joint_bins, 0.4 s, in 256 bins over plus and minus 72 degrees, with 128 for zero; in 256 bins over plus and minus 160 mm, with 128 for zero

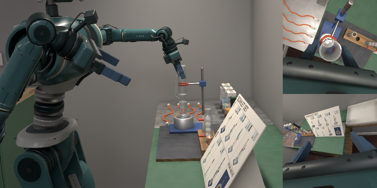R joints -14 53 64 125 -76 91 1, 339 -400 447, 70 48 -53, 40 -88 -27, 110. L joints -9 89 9 104 -102 72 31, 436 504 283, 34 10 -94, 26 -96 -1, 64. Torso joints 488. Base. Camera 546 -1320 580, -16 97 -20, 99 15 -6

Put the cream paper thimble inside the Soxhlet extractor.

128 128 128 128 128 128 128 255 132 117 156 139 127 162 128 149 127 128 128 128
